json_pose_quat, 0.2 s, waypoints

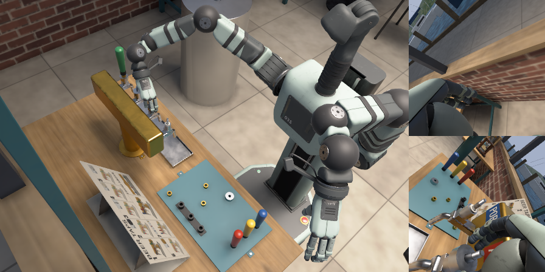R 473 -409 255, 1 8 -100, 27 96 8, 37, tips 13 14 104, 20 64 106, 5 64 105, -8 34 55. L 499 301 542, 1 0 -100, -66 -75 -1, 81, tips 13 10 103, 18 -89 104, 3 -89 105, -11 -90 102. Base. Camera 862 337 1237, -39 -43 -81, -80 60 7
{"right": {"position": [0.473, -0.409, 0.255], "rotation": [0.001, 0.135, 0.990, 0.039], "gripper": 0.037, "thumb": [0.013, 0.014, 0.104], "index": [0.020, 0.064, 0.106], "middle": [0.005, 0.064, 0.105], "ring": [-0.008, 0.034, 0.055]}, "left": {"position": [0.499, 0.301, 0.542], "rotation": [0.002, -0.935, 0.353, -0.004], "gripper": 0.081, "thumb": [0.013, 0.010, 0.103], "index": [0.018, -0.089, 0.104], "middle": [0.003, -0.089, 0.105], "ring": [-0.011, -0.090, 0.102]}, "base": [0.000, 0.000, 0.000]}

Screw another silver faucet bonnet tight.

{"right": {"position": [0.472, -0.411, 0.251], "rotation": [-0.004, 0.037, 0.999, 0.040], "gripper": 0.030, "thumb": [0.012, 0.013, 0.104], "index": [0.020, 0.056, 0.106], "middle": [0.005, 0.057, 0.105], "ring": [-0.009, 0.034, 0.055]}, "left": {"position": [0.498, 0.301, 0.542], "rotation": [0.001, -0.935, 0.353, -0.004]}}
